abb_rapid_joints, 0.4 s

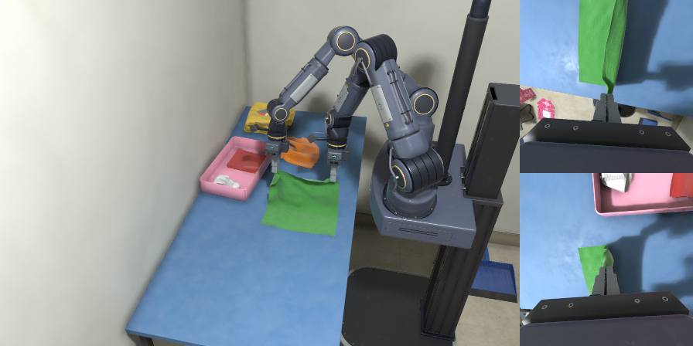R joints -17 57 1 84 -14 42 32, 523 -4 159, 1 19 -98, -6 -98 -19, 1. L joints -55 52 -14 115 -18 37 62, 311 -2 157, -1 19 -98, 4 -98 -19, 2. Torso joints 591. Base. Camera 190 1301 1159, 23 -76 -60, -96 -26 -3
T_ROB_R: MoveAbsJ [-17.0,56.8,0.8,83.8,-14.5,42.3,31.7], vmax, fine, tool0;
T_ROB_R: g_MoveTo 1.5;
T_ROB_L: MoveAbsJ [-54.5,52.2,-14.4,114.9,-17.6,37.4,62.0], vmax, fine, tool0;
T_ROB_L: g_MoveTo 1.7;
Set_torso [591.3];
Set_base [0.0,0.0,0.0];

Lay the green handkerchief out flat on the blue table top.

T_ROB_R: MoveAbsJ [-9.3,57.9,2.9,86.9,-13.9,36.2,25.3], vmax, fine, tool0;
T_ROB_R: g_MoveTo 0.0;
T_ROB_L: MoveAbsJ [-57.2,61.7,-13.5,107.3,-16.1,39.7,65.4], vmax, fine, tool0;
T_ROB_L: g_MoveTo 0.0;
Set_base [-0.1,0.0,0.0];
